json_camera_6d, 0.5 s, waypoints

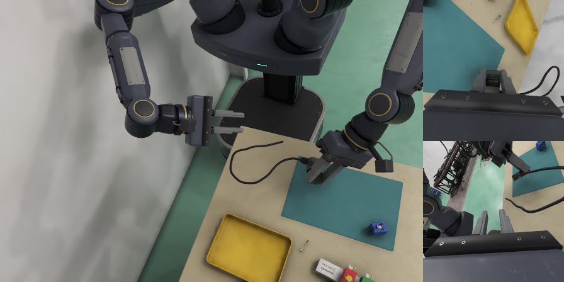R 62 -44 770, 94 2 33, -6 99 9, 24. L 246 85 760, -44 68 58, -89 -22 -41, 29. Camera 1648, -18 -48 -86
{"right": {"position": [0.062, -0.044, 0.770], "rotation": [0.323, 0.101, -0.941, -0.056, 0.995, 0.087], "gripper": 0.024}, "left": {"position": [0.246, 0.085, 0.760], "rotation": [0.152, 0.695, -0.702, -0.886, -0.220, -0.409], "gripper": 0.029}}

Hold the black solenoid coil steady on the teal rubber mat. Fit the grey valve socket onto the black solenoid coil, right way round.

{"right": {"position": [0.062, -0.044, 0.770], "rotation": [0.323, 0.098, -0.941, -0.056, 0.995, 0.085], "gripper": 0.024}, "left": {"position": [0.273, 0.112, 0.745], "rotation": [0.026, 0.637, -0.770, -0.991, -0.083, -0.102], "gripper": 0.000}}
